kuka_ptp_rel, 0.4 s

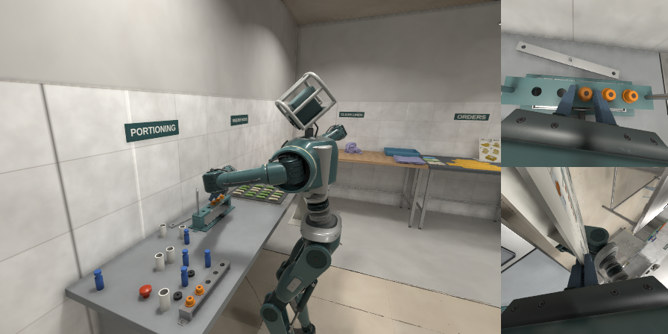R joints 58 120 -88 119 -51 92 -92, 108 -409 187, -40 61 -68, -87 -1 50, 2. L joints 78 15 -95 92 44 -73 -103, 547 -12 124, 57 -7 -82, -14 -99 -1, 33. Torso joints 428. Base. Camera -145 1074 638, 38 -89 -25, -92 -39 1

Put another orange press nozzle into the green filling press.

R: GRIP(0.3)
L: PTP_REL {A1 0.47, A2 8.84, A3 1.51, A4 11.06, A5 -0.84, A6 -10.85, A7 12.29}
L: GRIP(39.2)
